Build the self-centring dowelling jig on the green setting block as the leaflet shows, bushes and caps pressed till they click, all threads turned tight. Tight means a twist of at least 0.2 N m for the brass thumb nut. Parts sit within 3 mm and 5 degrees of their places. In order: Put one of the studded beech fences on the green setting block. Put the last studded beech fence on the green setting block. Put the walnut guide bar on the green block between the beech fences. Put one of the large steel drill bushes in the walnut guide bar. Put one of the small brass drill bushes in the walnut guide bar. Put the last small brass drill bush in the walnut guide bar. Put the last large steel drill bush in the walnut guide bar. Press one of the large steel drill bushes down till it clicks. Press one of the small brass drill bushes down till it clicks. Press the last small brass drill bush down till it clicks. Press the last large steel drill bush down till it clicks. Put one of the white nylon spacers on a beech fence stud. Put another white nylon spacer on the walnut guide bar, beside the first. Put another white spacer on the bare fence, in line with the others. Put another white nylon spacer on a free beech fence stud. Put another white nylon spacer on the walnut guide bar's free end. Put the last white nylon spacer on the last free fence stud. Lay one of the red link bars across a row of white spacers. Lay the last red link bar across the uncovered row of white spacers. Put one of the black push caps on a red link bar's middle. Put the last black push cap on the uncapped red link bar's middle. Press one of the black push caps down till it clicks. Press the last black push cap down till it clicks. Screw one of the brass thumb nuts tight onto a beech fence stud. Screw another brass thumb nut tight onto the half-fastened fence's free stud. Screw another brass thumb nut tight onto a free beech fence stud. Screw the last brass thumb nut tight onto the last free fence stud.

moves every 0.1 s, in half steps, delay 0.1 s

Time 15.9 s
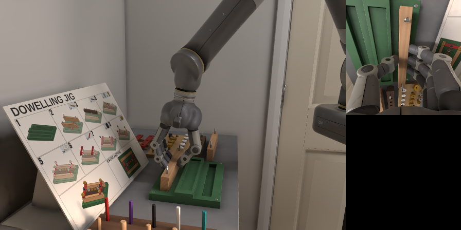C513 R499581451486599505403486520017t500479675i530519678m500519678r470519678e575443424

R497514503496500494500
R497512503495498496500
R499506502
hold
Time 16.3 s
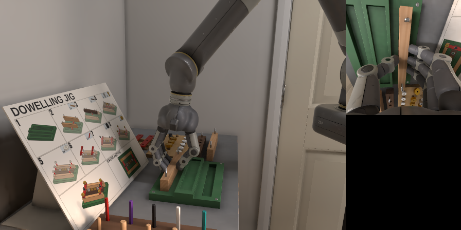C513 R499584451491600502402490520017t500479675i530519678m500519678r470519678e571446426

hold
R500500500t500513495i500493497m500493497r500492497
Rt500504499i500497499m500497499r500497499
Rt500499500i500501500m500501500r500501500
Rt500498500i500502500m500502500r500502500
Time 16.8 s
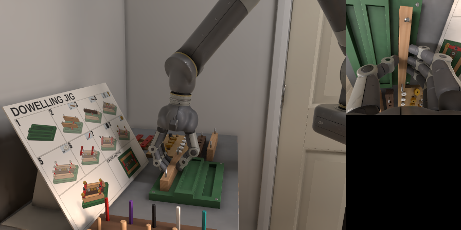C513 R498584451490600502402490520018t500478676i530519678m500519678r470519678e571446426

Rt500497500i500503500m500503500r500503500
Rt500496500i500504500m500504500r500504500
Rt500494500i500505500m500505500r500506500
Rt500496500
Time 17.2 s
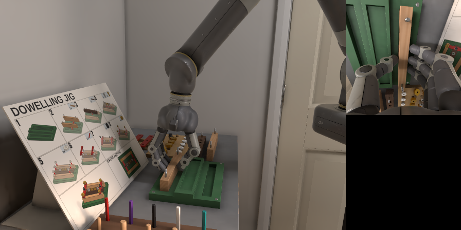C513 R498584451490600502402490520025t500475676i530523678m500523678r470523678e571446426

Rm500503500r500503500
hold
R500498500
R500486500
R501474503
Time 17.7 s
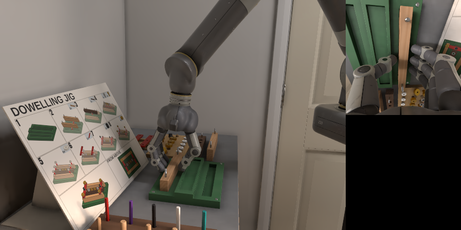C513 R498584451490600502402490520032t500472676i530526678m500526678r470527678e571446426

R507462509
R512458521
R522462540501502498500
R534472559
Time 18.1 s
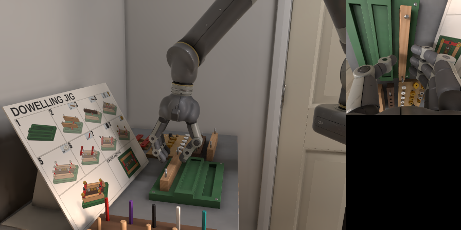C513 R500577454490600502402490520032t500472676i530526678m500527678r470527678e576442428

R544484575
R548494585499500497500
R549498589
R549500589e506490536
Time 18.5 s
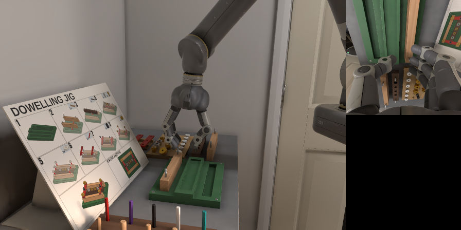C513 R509572469491600501402491520032t500472676i530526678m500527678r470527678e580436436

R551500588501500496500e503494533
R551500588501502496500
R551500590
R551500588499500497500
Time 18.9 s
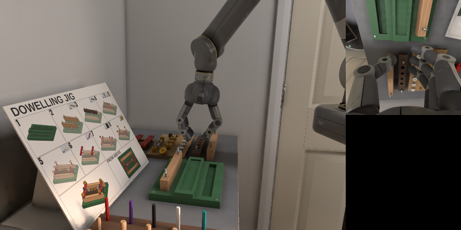C513 R520572489493600501402493521032t500472676i530526678m500527678r470527678e581434446

R550504586
R547510582501502498500
R539522571
R530532553501500498500
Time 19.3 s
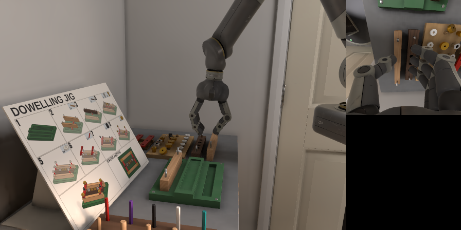C513 R531573508494600501402494521032t500472676i530526678m500527678r470527678e581434456

R517532529
R506526513
R501514503
R500504500
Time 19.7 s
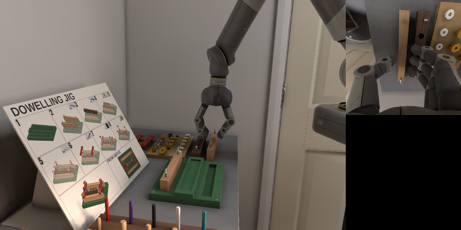C513 R536580516495600501402495521032t500471676i530526678m500527678r470527678e577437462

hold
hold
R500506500
R502514501
R502520501
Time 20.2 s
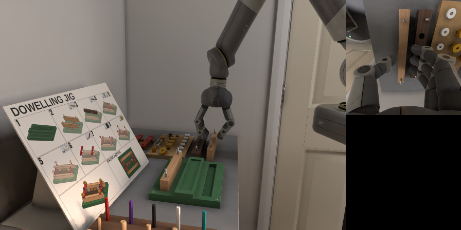C513 R536581516495600501402495521032t500471676i530526678m500527678r470527678e576438462

R500522500
R500520500
R501514498
R501508498
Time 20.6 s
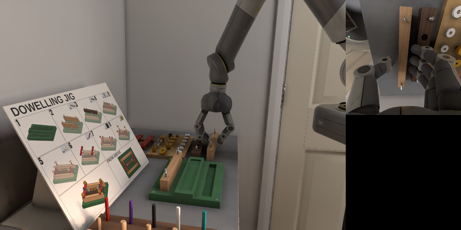C513 R536586516495600501402495521032t500471676i530526678m500527678r470527678e574440464

R500502500
hold
hold
Rt500504500i500496500m500496500r500495500
Rt500505500i500495500m500495500
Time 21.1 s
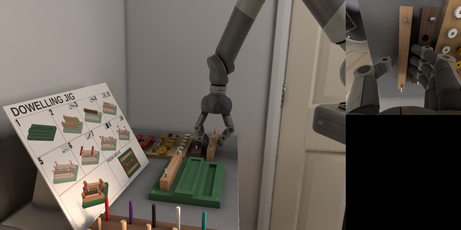C513 R536587516495600501402495521032t500471676i530526678m500527678r470527678e573440464

Ri500495500m500495500r500495500
Rt500504500i500495500m500495500r500495500
Rt500504500i500495500m500495500r500495500
Rt500504500i500495500m500495500r500495500
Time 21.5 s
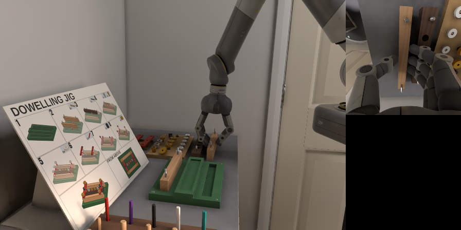C513 R536587516495600501402495521022t500476676i530521678m500521678r470521678e573440464

Rt500501500i500499500m500499500r500499500
Rt500507497i500497498m500497498r500496498
Rt500514494i500493497m500494497r500493497
Rt500519492i500490496m500490496r500490496
R500498500m500491497
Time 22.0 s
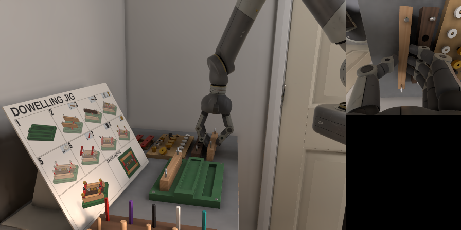C513 R536587516495600501402495521018t500478675i530519678m500519678r470518678e573440464

R500490500
R500482500m500491497
R501466492
R498454480
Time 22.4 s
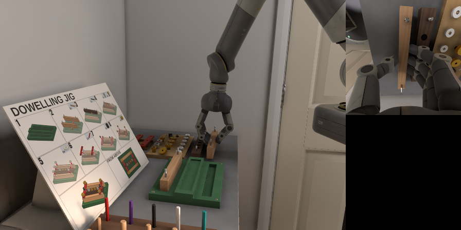C513 R536584516495600501402495521017t500479675i530519678m500519678r470518678e574439464

R493454459e530476458
R490464439
R485478416
R486488402
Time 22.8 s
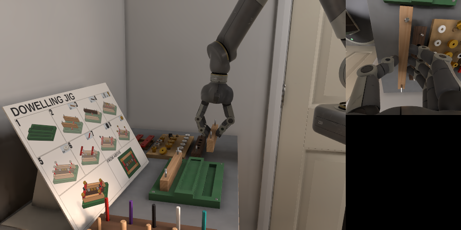C513 R534575506494600501402494521017t500479675i530519678m500519678r470518678e581434456

R484496397
R484500395
R484500395500498500500
R484498395
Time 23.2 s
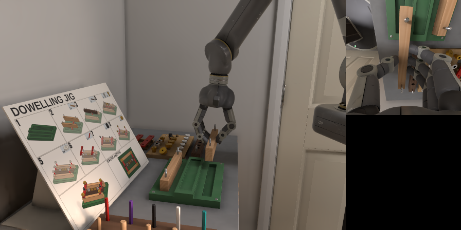C513 R531575482495600501402495521017t500479675i530519678m500519678r470518678e587431445

R485498393
R484500395e511504451
R484500401
R486500408
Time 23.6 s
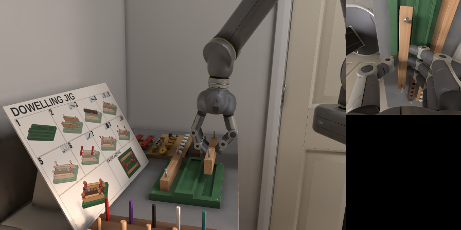C513 R527575459495600502402494521017t500479675i530519678m500519678r470518678e591431435

R491500435498498499500
R494498462
R498498482
hold
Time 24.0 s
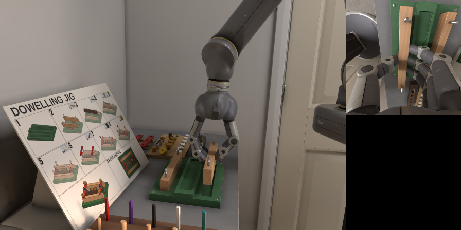C513 R525575446495600501402495520017t500479675i530519678m500519678r470518678e592432428

hold
hold
hold
R500512500502500505500
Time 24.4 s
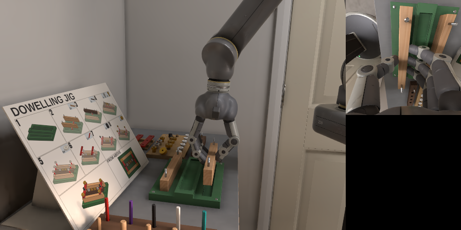C513 R525575446495600501402495520017t500479675i530519678m500519678r470518678e592432428

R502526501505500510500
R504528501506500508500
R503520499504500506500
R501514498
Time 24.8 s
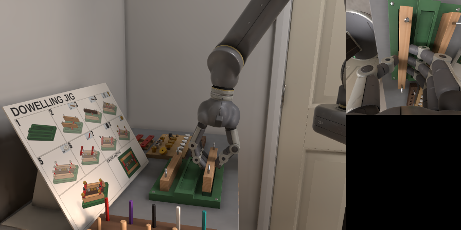C513 R526580446490599504403489520017t500479675i530519678m500518678r470518678e591433427

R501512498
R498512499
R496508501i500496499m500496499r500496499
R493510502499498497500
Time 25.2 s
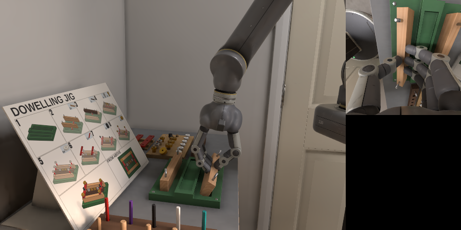C513 R527581445489599504403489520005t500485673i530513676m500512676r470512676e590433426

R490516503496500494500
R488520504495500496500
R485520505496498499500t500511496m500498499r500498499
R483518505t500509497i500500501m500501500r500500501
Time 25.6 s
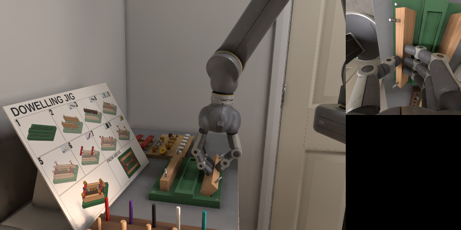C513 R527583445493600501402493520006t500482673i530511675m500511675r470511676e588434427

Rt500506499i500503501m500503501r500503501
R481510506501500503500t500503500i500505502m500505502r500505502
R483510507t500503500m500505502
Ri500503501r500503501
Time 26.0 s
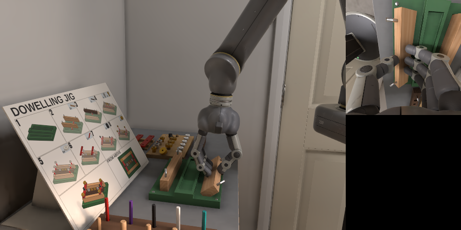C513 R527584445495600501402495519014t500477675i530514677m500514676r470514677e586435427

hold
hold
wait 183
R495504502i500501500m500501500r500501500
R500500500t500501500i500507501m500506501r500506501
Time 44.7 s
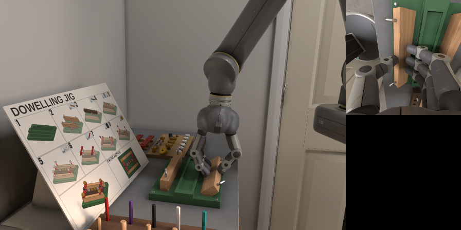C513 R527584445495600501402495520017t500476675i530516677m500516677r470515677e586435427

R502498501t500492501i500514501m500514501r500514501
R502494501t500487501i500517501m500517501r500517501
R500484500t500487500i500513500r500514500
R497476501t500492500
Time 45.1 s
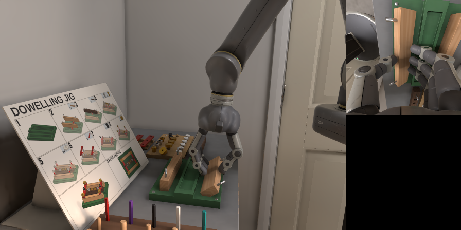C513 R527583445493600501402493520033t500471676i530527678m500527678r470527678e588434428

R497476501
R497482501t500499500r500501500
hold
R500498500
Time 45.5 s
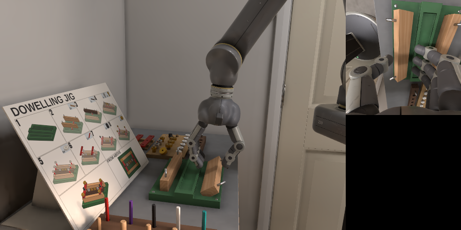C513 R527578445493600501402493520048t500463676i530534678m500534678r470535678e591432429

hold
hold
Ri500501500m500501500r500501500
Rt500492503i500512502m500508502r500512502
Rt500474506i500537503m500526504r500537503
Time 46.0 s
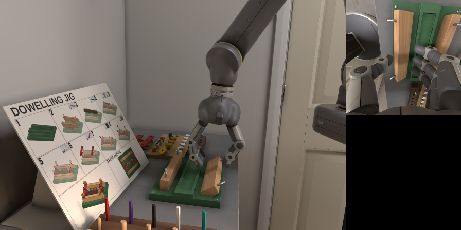C513 R527578445493600501402493519048t500463676i530534678m500534678r470535678e592432429

Rt500456503i500573489m500544502r500573489
Rt500453498i500568483m500546498r500568483
Rt500466495i500546482m500532495r500546482
Rt500481495i500519489r500519489
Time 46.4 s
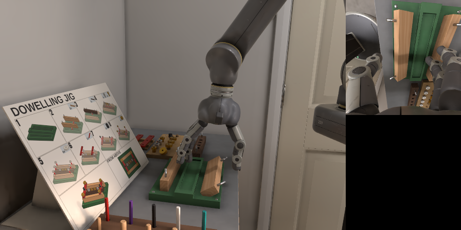C513 R527578445493600501402493519125t500427681i530599674m500575682r470599674e592432429

Rt500491497i500512491r500512491
Ri500509492r500509493
R501500498500502500500t500502499i500507494m500496500
R501496492498514499500t500511499m500488500
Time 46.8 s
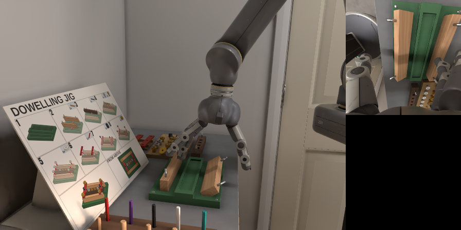C513 R527578445493600501402493519153t500408676i530621660m500590678r470622660e592432429

R504492482498532499500m500488500
R506492470496556501500t500510499m500489499
R507494462493574502500t500508500m500489500
R505498462492582504500t500508500m500488500e524508451
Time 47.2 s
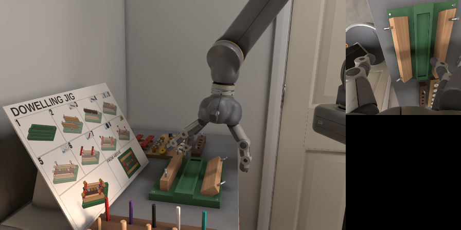C513 R527576441493600501410494544134t500419676i530625657m500577678r470625657e594432425

R506500464494584504500t500507500m500488500e526512445
R506500464494584504500t500507500m500488500e528512446
R506500464495584507500t500507500m500488500e531516443
R507500462497584508500t500508500m500488500e537522432
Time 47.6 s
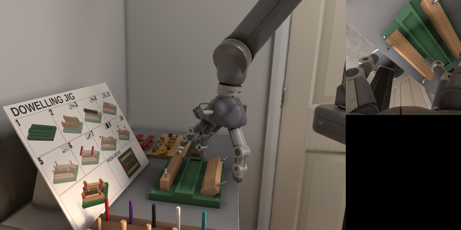C513 R529576432490600501463495593109t500429676i530625657m500560678r470625657e601435411

R508500460497580508500t500509500m500488500
R506500464498562506500t500509500m500488500
R503500473499540504500t500509500m500488500
R500500487499520502500t500510500m500488500
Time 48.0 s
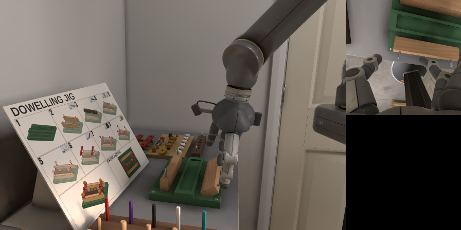C513 R530576424487599506515496599086t500438676i530625657m500546678r470625657e609441397

R501502496t500510500m500488500
Rt500510500m500488500
Rt500510500m500488500
Rt500511500m500488500
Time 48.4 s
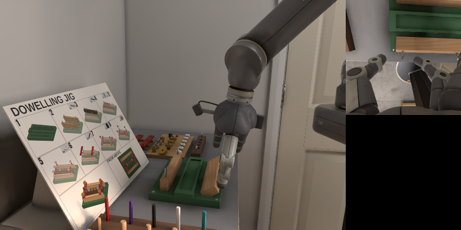C513 R530576423487599506521497598064t500447676i530625657m500534678r470625657e609441396

Rt500512500m500488500
Rt500512500m500495500
Rt500513500m500495500
Rt500513500m500497500
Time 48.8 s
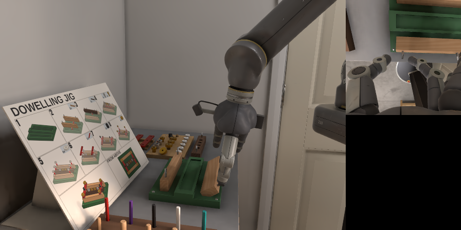C513 R530576423487599506521497598038t500459677i530625657m500521678r470625657e609441397

Rt500514499
Rt500513500
Rt500505498i500499502m500493497r500499501
Rt500503500i500500501m500499500r500500499
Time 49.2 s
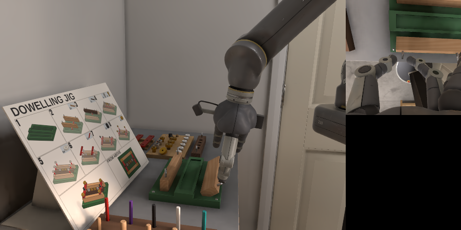C513 R530576423487599506521497598021t500474676i530625657m500518678r470625657e609441397

Rt500504499m500496499r500499500
Rt500510497i500497503m500488496r500497503
Rt500501500i500501499m500501500r500503497
Rt500500501m500506502
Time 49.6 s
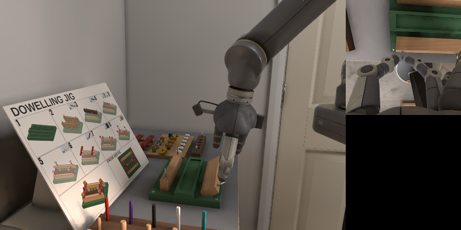C513 R530576423487599506521497598010t500480675i530624658m500512676r470620661e609441397

Rm500509503
hold
R500508500
R502518501
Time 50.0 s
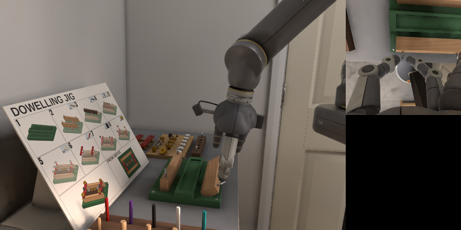C513 R530576423487599506521497598014t500480676i530625657m500517678r470624657e609441397

R502526501
R500528500
R499524502
R500518500
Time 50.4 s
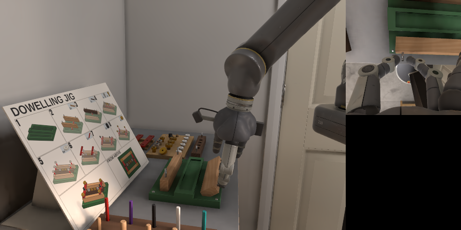C513 R530582423487599506521497598015t500480676i530625657m500517678r470625657e605444395

hold
hold
hold
R500500500t500505500m500495500
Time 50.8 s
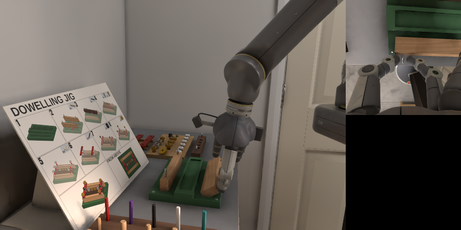C513 R530583423487599506521497598015t500480676i530625657m500517678r470625657e604444395

R500502500
Rt500505500m500495500
Rt500500499m500495500
Rt500499500m500495500
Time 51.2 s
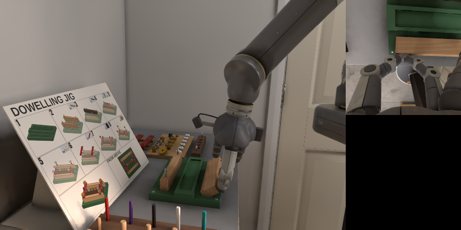C513 R531584423487599506521497598006t500483676i530625657m500513678r470625657e604444395

Rm500498500
Rt500504499i500499501m500496498r500499501
Rt500507498i500493506m500492496r500494505
Rt500508497m500491495r500493506
Ri500492506m500491496r500492506
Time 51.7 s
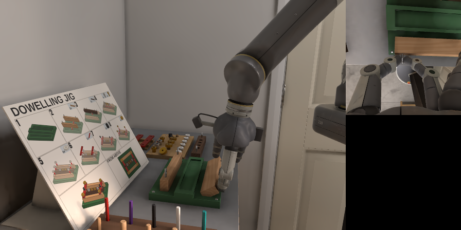C513 R530584423487599506521497598002t500484676i530623658m500510678r470623658e604444395

Rt500507498i500492506r500492506
Ri500492506m500491496r500492506
R500498500501500498500i500492505r500492505
R500496500498500493500i500492505m500490496r500492505
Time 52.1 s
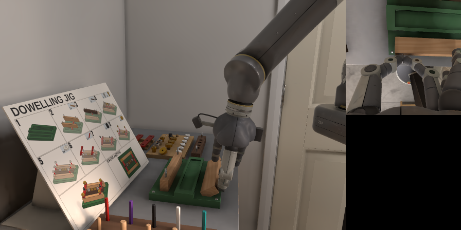C513 R530584423487599506521497598001t500485676i530613666m500509677r470614666e604444395

R496494501496500486500i500492505r500492505
R490492503495500477500i500492505m500489495r500492505
R489490502495500473500t500506497i500492505r500492505
R486488504495500473500i500493503r500491504
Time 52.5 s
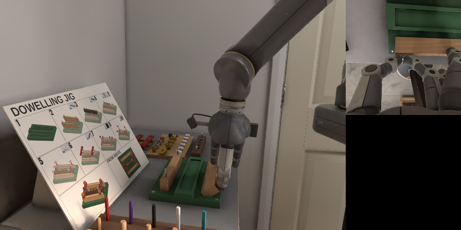C513 R530582423497600504520497598001t500486676i530604672m500510678r470604672e599446395

R486488504495500473500
R484490503493500472500
R483490505494500470500i500498501r500499501
R482490504494500470500
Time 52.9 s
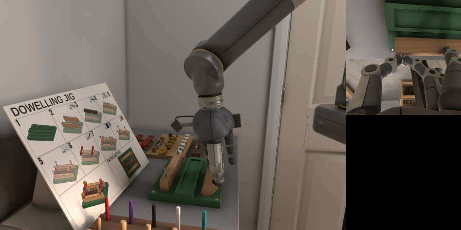C513 R527580424519598500520496598001t500486675i530597675m500510678r470595676e587451397

R482494504493500472500
R479498505493500472500
R479500505493500472500
R479504505495500473500
